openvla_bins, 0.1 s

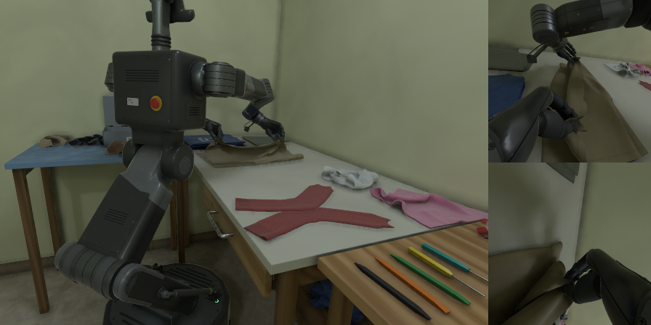R 181 -109 1438, 35 77 -54, 83 2 56, 1, tips 15 36 125, 20 51 126, 5 52 125, -12 47 121, -27 49 109. L -132 -119 1384, 31 84 -46, -89 7 -46, 2, tips 15 -36 125, 22 -52 126, 5 -53 126, -13 -48 123, -28 -49 109. Base. Camera 1139, 4 -96 -26

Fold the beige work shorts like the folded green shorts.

131 123 120 128 127 129 0 128 128 128 128 128 128 128 128 128 128 128 128 128 128 128 132 119 118 128 127 128 0 128 128 128 128 128 128 128 128 128 128 128 128 128 128 128 128 128 128
